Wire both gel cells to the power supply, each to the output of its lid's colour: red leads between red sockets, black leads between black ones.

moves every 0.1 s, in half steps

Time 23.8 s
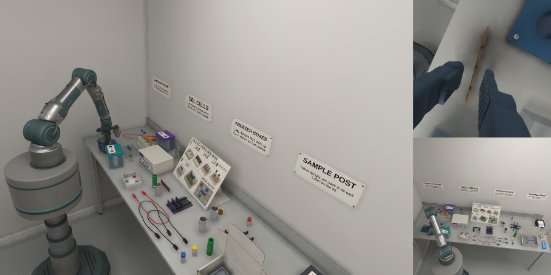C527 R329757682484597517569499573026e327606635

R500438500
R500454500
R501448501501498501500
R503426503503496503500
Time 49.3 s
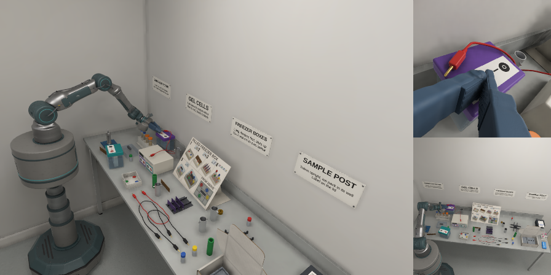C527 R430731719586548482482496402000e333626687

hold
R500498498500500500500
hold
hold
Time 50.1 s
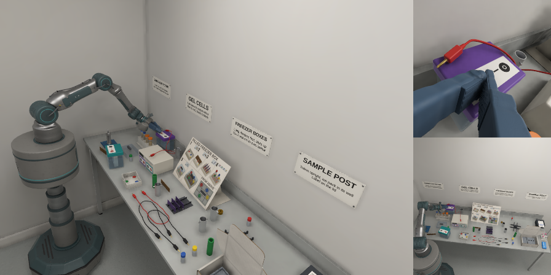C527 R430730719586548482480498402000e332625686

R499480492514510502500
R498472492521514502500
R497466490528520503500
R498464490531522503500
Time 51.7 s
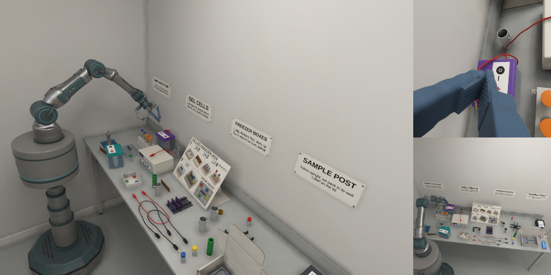C527 R430704713570569484431559458000e328600672

R498464491531524501500
R499462492530524501500
R499462492530522502500
R499462492530522502500
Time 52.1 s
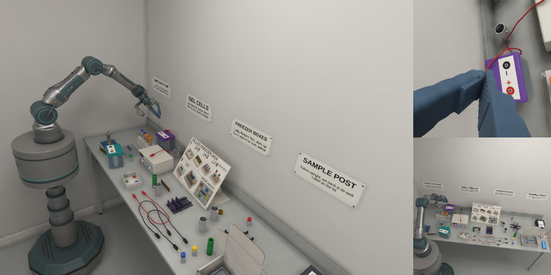C527 R430696712567574488425566488000e326595668

R498464492530524503500
R498462492530524502500
R498462492530524502500
R497462490530524503500
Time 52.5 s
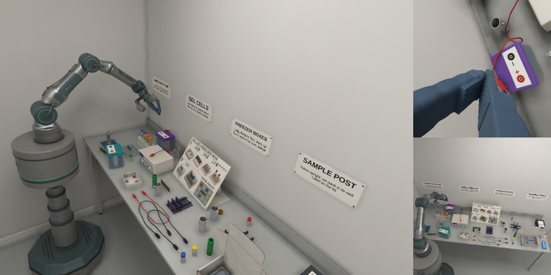C527 R430688710564577494425564517000e324590663

R496466488529524504500
R493472483527526503500
R488480478526528506500
R484488474523528508500
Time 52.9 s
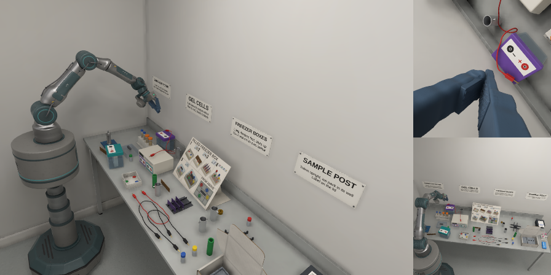C527 R428683707560580497429555544000e322585659

R482494468522528509500
R480498465522530510500
R479498464522532511500
R476498465519532512500
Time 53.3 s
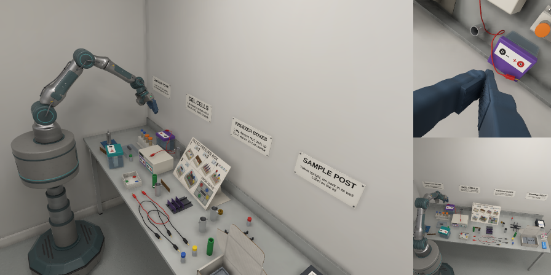C527 R424683700553585497438541567000e321582654

R477500465518530512500
R477500467519530510500
R478498466520532509500
R478498464518532510500
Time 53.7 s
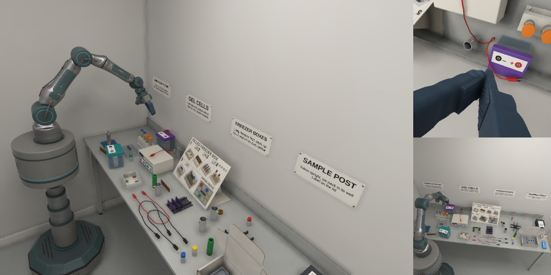C527 R420683693547588498454526585000e319579650

R478498466517532511500
R477500466517532511500
R478500465518534510500
R478498466517534510500
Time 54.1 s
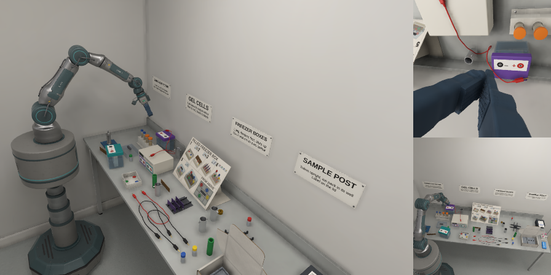C527 R415684686540592499475511596000e318576646

R476498466518532510500
R478498465516532510510
R480498464514534511506
R484498464515534510508
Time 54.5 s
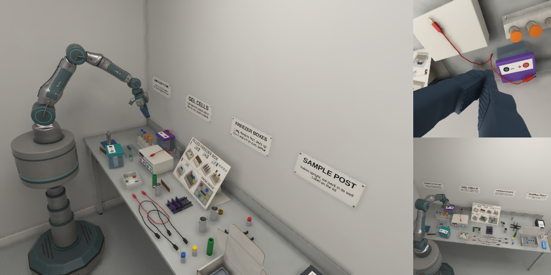C527 R411684678533595501500499600000e316574641

R489498464516534509500
R493498460516534505512
R498498460517534504500
R498498458515534505507
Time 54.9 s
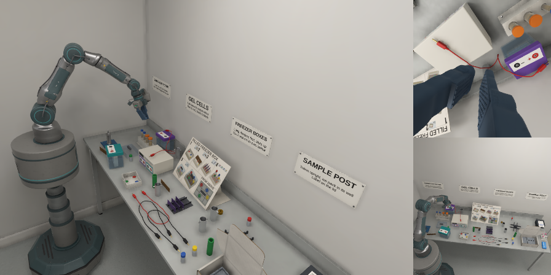C527 R411684670529595506526487596016e315572636

R500498452516534504500
R500500451516534503505
R500508454512530503500
R501520459510524502500
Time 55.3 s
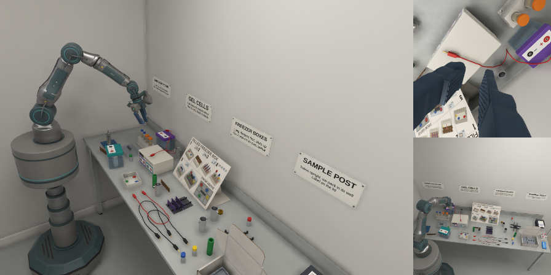C527 R411685660528595509547478585024e315571631

R501532469506518499500
R498536482502510499500
R497530492500504500500
R496522498500502500503
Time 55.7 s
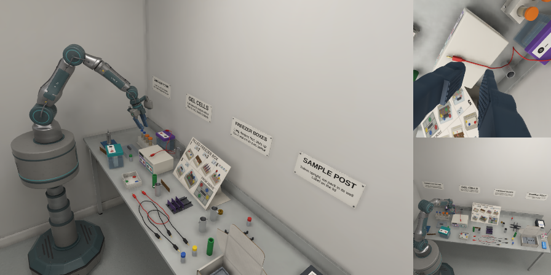C527 R412693656529595509553476581024e319573630

R496512498
hold
hold
hold
R497496502
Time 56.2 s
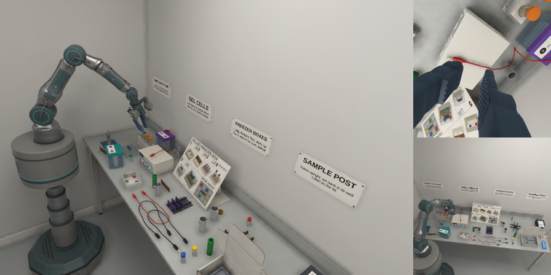C527 R411694656529595509554476581027e319573630

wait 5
R496498501
hold
hold
R497496502
hold
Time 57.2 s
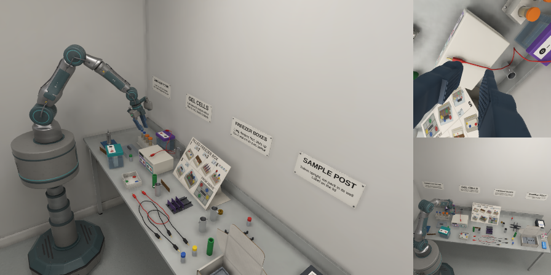C527 R411694656529595509553476581027e319573631

hold
R498492501501504502500
R497484502501508502500
R498472507504516502500
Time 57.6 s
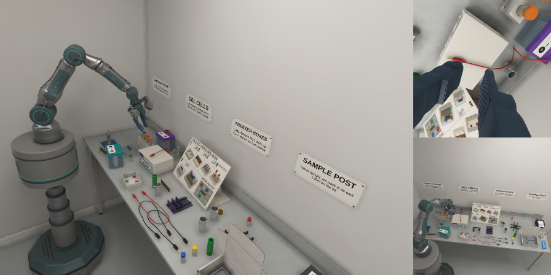C527 R411693657529595508556476579027e319573631

R497464510505524504500
R499460506506532508500
R503460500505536509500
R505468489503538508500
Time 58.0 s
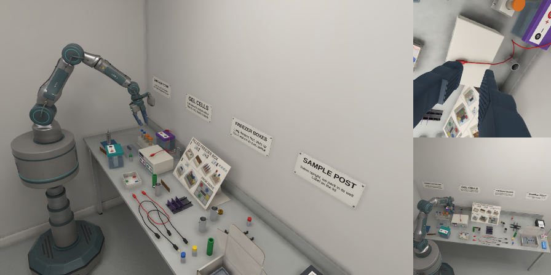C527 R412685658526596506573476564027e317572631

R506480477501538508500
R510490465500538507500
R514496459499538506500
R512498456497538505500
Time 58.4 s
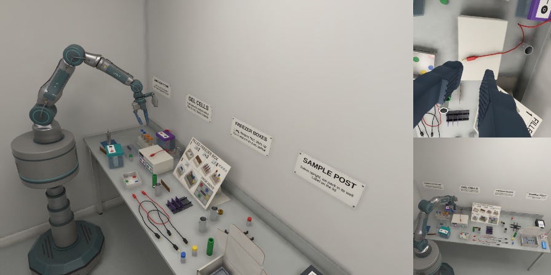C527 R415683651521598500589481540027e319573630

R512498457496538505500
R510500461496538505500
R510506465496538505500
R509514473497538505500
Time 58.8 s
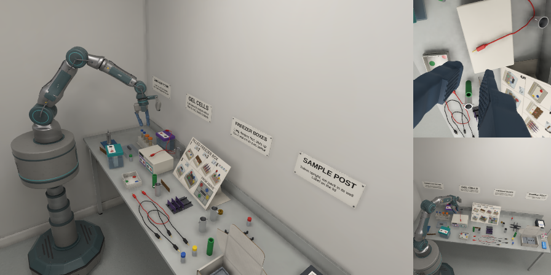C527 R418683643516598492598485513027e324576629

R508524481495538505500
R507536490494538506500
R506544498494536504500
R506546501494536505500
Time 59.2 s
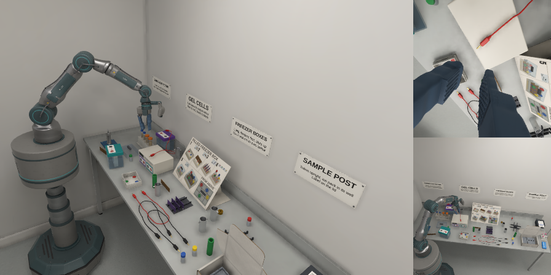C527 R420691640508598485598489486027e332582631

R506546501494538503500
R507548503494538501500
R507552502492538500500
R509554501491538499500
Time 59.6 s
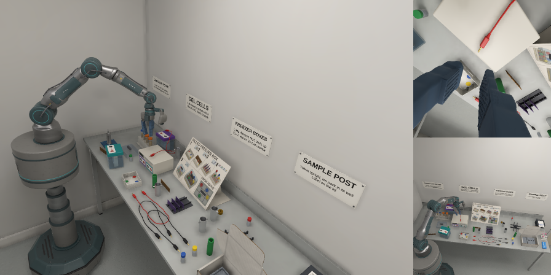C527 R422702640501598479591490459027e340591634

R509558500490538498500
R510564501492534498500
R509570503492530496500
R507568502494524495500
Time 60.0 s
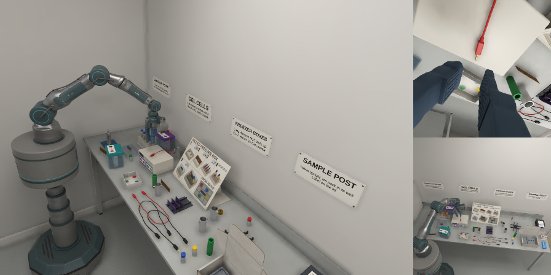C527 R425716640496596473577485438027e349603638

R504560502496516495500
R501542501
R497526500499502499500
R497510500
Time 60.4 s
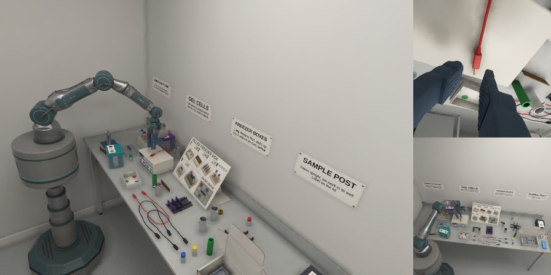C527 R426727640496596471572483432027e353609639

hold
hold
hold
R497504500500498500500
R499514499500494500500
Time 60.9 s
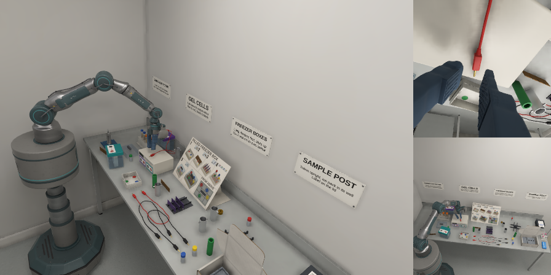C527 R426728640496596471572482433027e353610639

R501526499500490500500
R501532499501488499500
R501534499501490499500
R500530500500494500500
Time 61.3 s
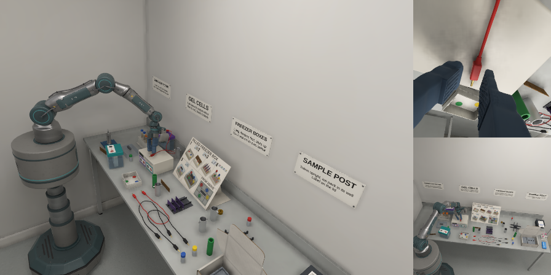C527 R427735640498596471577483438027e355613640

R498524501
R496518501
R497510500
R497504500
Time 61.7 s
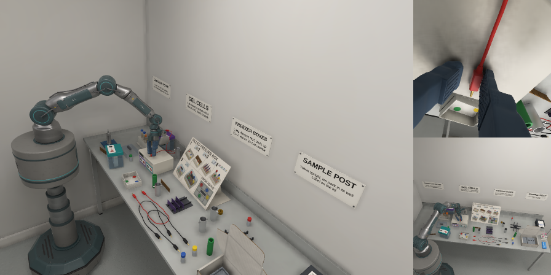C527 R427740640498596471578483439027e356617640

hold
hold
hold
R497502500500500500473
hold
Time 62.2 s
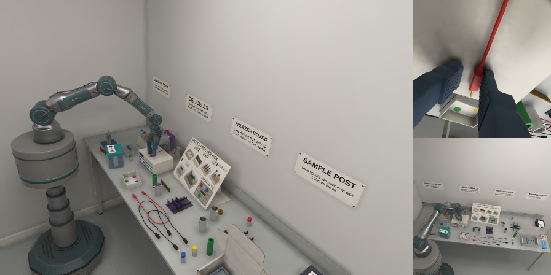C527 R427740640498596471578484439027e356617640

R497502500499500498500
hold
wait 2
R497500500
R497496500
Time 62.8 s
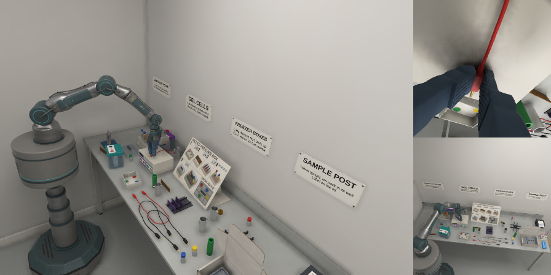C527 R427740640498596471578483439011e356617640

R497488500
R497470500
R497454500
R494442500
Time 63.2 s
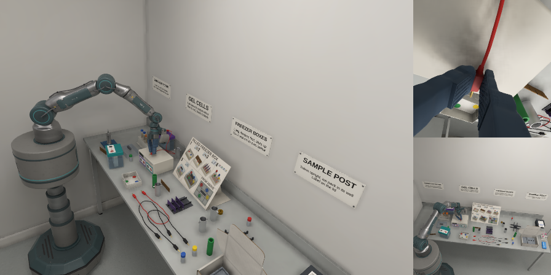C527 R427735640499596471578483439011e355613640

R496442501
R497462500
R498486501
R497498500
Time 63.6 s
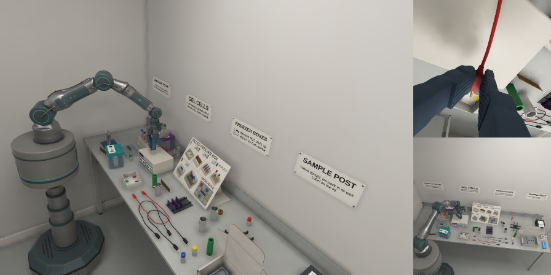C527 R427727640498596471578483439011e352609639

hold
hold
R493492498
R489486496500500503500
